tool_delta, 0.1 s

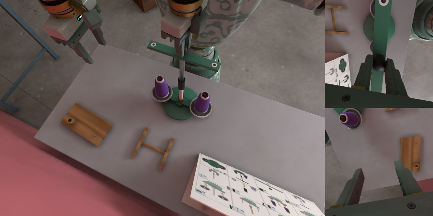R -201 353 305, 1 100 0, -42 0 -91, 52. L 24 375 315, 0 100 0, 57 0 82, 21. Base. Camera 748, -7 93 37, 100 8 0

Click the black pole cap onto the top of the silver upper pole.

R500500500 L500501502500500500479 B500500500
